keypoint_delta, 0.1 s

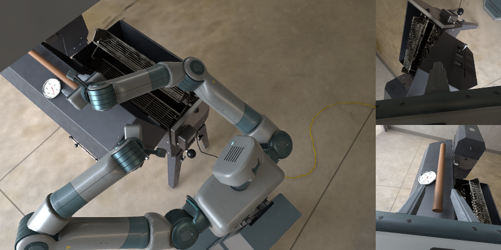R -395 841 574, -61 57 54, 63 -6 77, 68. L -159 911 404, -6 82 57, 3 58 -82, 0. Camera 2349, 1 90 44, 100 -2 0

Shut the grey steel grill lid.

R482519519500500500499500500 L496518518
